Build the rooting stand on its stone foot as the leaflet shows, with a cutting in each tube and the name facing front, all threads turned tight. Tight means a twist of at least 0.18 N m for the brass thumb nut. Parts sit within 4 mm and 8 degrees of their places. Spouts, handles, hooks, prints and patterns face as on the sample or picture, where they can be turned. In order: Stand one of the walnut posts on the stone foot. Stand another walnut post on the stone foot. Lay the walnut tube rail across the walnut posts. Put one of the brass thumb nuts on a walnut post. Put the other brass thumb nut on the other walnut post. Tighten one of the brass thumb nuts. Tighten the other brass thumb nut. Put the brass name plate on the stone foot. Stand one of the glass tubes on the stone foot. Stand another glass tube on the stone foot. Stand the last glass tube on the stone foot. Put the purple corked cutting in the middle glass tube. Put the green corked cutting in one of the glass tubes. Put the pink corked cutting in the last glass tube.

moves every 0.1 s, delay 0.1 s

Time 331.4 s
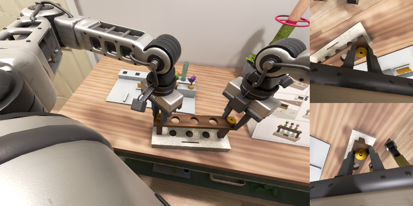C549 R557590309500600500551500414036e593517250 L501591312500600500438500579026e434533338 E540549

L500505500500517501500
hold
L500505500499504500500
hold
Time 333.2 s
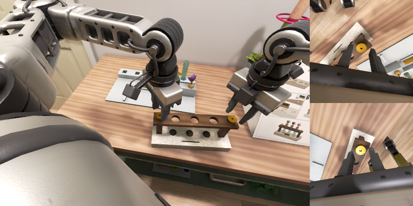C549 R558580307500600500551500414036e594510247 L501582312500600500448500586069e434528338 E540549

R517475470e519483470 L499487506500478500500
R522483460 L498489510500469500500
R524487455 L496492515500464501500
R524487455 L495496519500462500500
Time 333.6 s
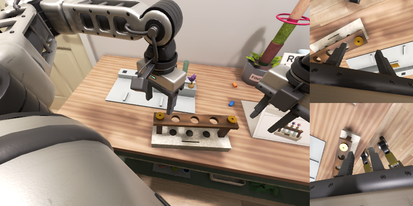C549 R567571291500600501551501414036e604504230 L500577316500600500417500556069e431526337 E540549

R524488456 L495501522500461500500
R523489458 L494504524500461500500
R518492467 L493506525500462500500
R512495478 L493507526501462500500
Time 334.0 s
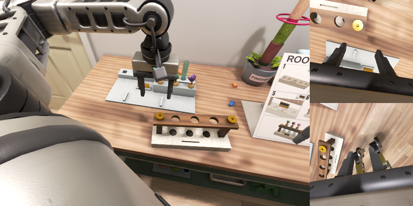C549 R576566275500600501551501414036e610503215 L498578325500600499400500506069e427527335 E540549

R506498490 L493508527501462501500e492499496
L493508526500462500500
L493508526500462500500
R500500500 L493509526500462500500
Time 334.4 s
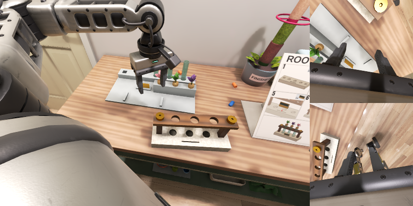C549 R578565271500600500551500414036e612504208 L494582338500600499418500443069e422528333 E540549

L493509526501461500500
R500500500 L493508526501461500500
L493508525500462500500
L494508525500462500500
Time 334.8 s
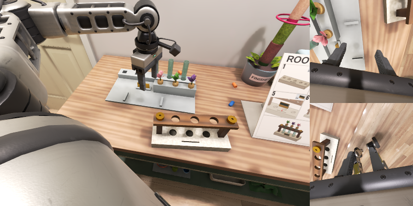C549 R578565271500600500551500414036e612504208 L491585350500600500464500407069e421529332 E540549

L494508526501462500500
L494508526501462500500e502499502
L493508525500462500500e503498502
L493509525500462500500
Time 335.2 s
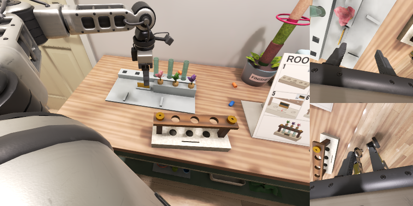C549 R578565271500600500551500414036e612504208 L488589361500600500522500402069e422530333 E540549

L493510525500462500500
L494512524501462500500
L495514522501462500500
L495516519500462500500
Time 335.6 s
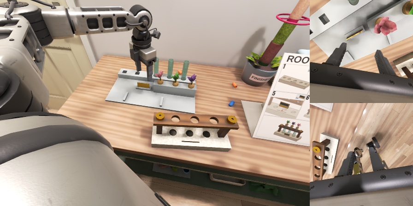C549 R578565271500600500551500414036e612504208 L485594372500600500573500431069e424531334 E540549

L496517515500463500500
L497517510500466500500
L498516506501474500500
L499515503501483501500
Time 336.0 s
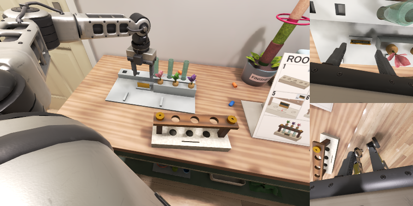C549 R578565271500600500551500414036e612504208 L484601377500600500596500471069e426533335 E540549

L500514501500492500500
L500514500
L500509500
hold
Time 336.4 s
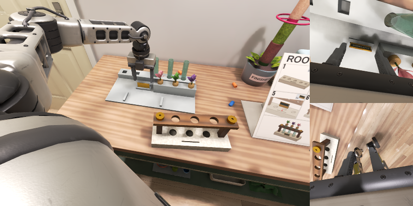C549 R578565271500600500551500414036e612504208 L484607377500600500598500482069e428536335 E540549

hold
hold
L500507500
L500514499499501501500
L499515499498501501500
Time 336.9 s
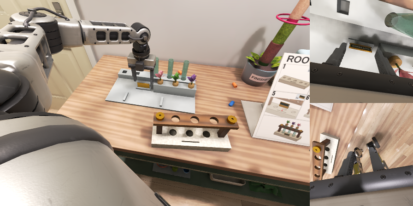C549 R578565271500600500551500414036e612504208 L484610377500600500598500482069e429537335 E540549

L499512500
L500507500
hold
hold
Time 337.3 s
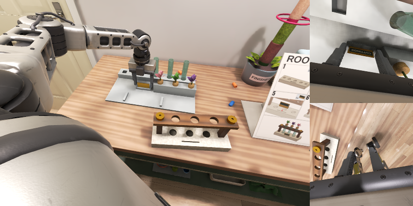C549 R578565271500600500551500414036e612504208 L483614377499600498598500481069e430538336 E540549

L500500500500500500488
hold
hold
hold
L500493500e499494500
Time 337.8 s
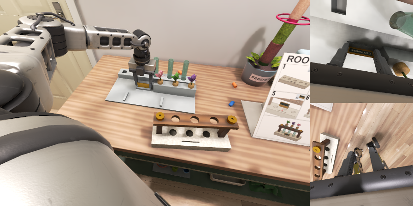C549 R578565271500600500551500414036e612504208 L483614377499600498598500481059e430538336 E540549

L500485500
L500470498500505500500
L500456494500512500500
L501447485500521499500
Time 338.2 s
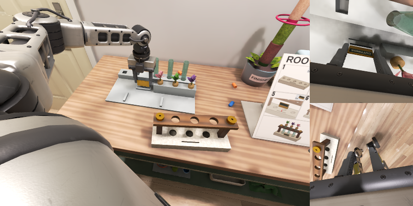C549 R578566271500600500551500414036e612504208 L483607377499600498598501478059e428535335 E540549

L502447473500530500500
L505458459500535500500
L509472447500537500500
L513484440500537500500
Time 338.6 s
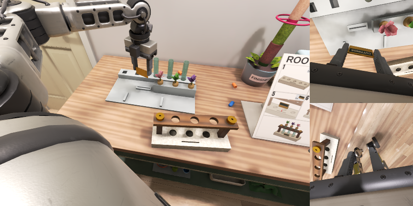C549 R578566271500600500551500414036e612504208 L485584362499600499576500435059e420529331 E540549

L517491438499537500500
Re500500499 L521495438499537500500e509496505
L524496439499537500500e518495510
L526496440499537500500e527497514
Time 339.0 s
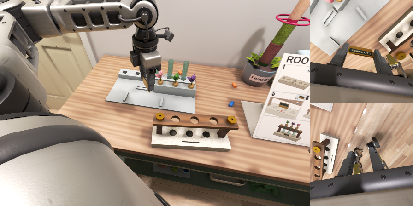C549 R578565271500600500551500414036e612504208 L493580335499600501529501404059e423527333 E540549

L527495440499538500500e538496516
L529496441499538500500e548495517
L530496441499537500500e558494515
L531496441499537499500
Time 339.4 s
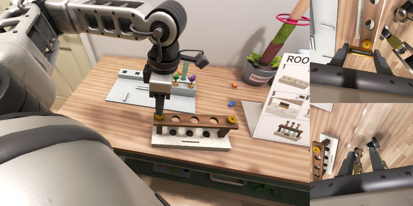C549 R578566271500600500551500414036e612504208 L504578313499600501478501402059e437526339 E540549

L531496442499537499500
L531499447499537500500
L530506456499537500500
L527519476499537500500
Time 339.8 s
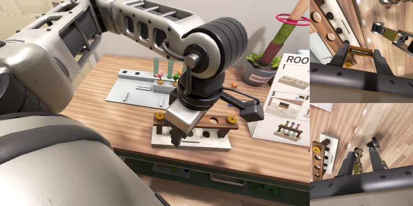C549 R578566271500600500551500414036e612504208 L519577286500600501424501435059e475525339 E540549

L522531498499537500500e517517496
Re500501500 L516540519499535500500e494520502
L510544532499533499500e481522504
L506540534499525499500
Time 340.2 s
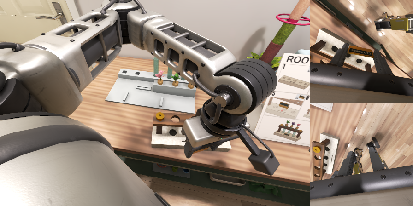C549 R578565271500600500551500414036e612504208 L527589286500600501402500478059e478531338 E540549

L503533531500516500500
L502525525
L501517518500502500500
L500509509
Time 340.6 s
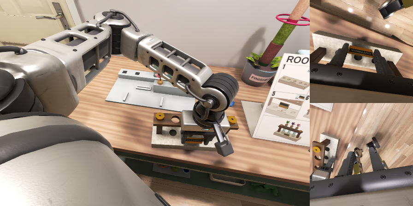C549 R578566271500600500551500414036e612504208 L529605300500600500400500505059e469538340 E540549

hold
hold
hold
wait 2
L500501499502500500500
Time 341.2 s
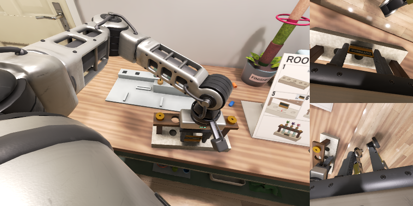C549 R578566271500600500551500414036e612504208 L529606302500600500400500505059e469539340 E540549

L500503499503501499500
L500505500
L499506500
L500506500
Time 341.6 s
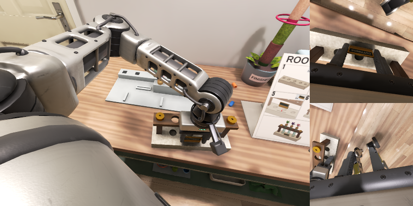C549 R578566271500600500551500414036e612504208 L529608301501600502400501506059e470539340 E540549

L500505500
L500505499
L500505500
L500503500
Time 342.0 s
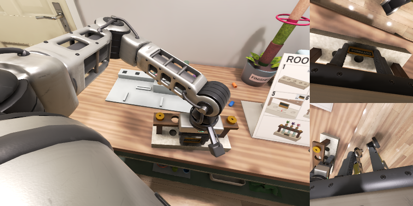C549 R578566271500600500551500414036e612504208 L529610301501600502400501506059e470541339 E540549

hold
hold
L500501500500500500510
hold
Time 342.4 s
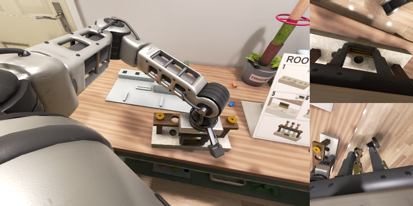C549 R578566271500600500551500414036e612504208 L529611301501600502400501506069e470541339 E540549

hold
hold
hold
hold
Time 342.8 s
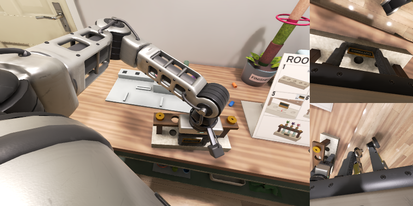C549 R578566271500600500551500414036e612504208 L529611301501600502400501506069e470541339 E540549

L500495497
L500490493
L499486489
L499481486500499501473
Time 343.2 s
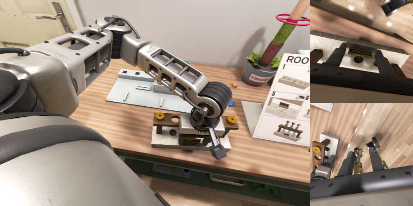C549 R578566271500600500551500414036e612504208 L529607299501600502400501506069e471539339 E540549

L499472484500497501500
L500465487500494500500
L500465503499488500500
L501469524499483500500
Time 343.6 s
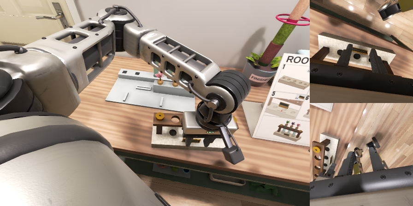C549 R578566271500600500551500414036e612504208 L528593295500600502400500495042e473533340 E540549

L502476545499481500500
L503483558500480500500
L504487563500480500500e476490502
L504488563500480500500
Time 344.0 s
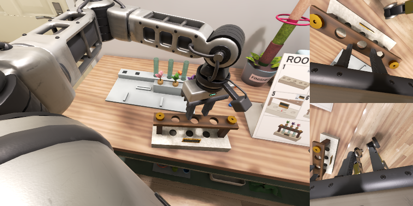C549 R578566271500600500551500414036e612504208 L530585318500600501406500465042e462529341 E540549

L504489563500480500500
L503489564500480500500
L504488564500480500500
L504489564500480500500
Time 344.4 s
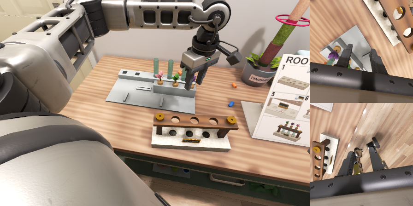C549 R578566271500600500551500414036e612504208 L531580343500600500419500441042e459527341 E540549

L504489563501480500500
L505490562501480500500
L504494556501482500500
L504499549501485500500
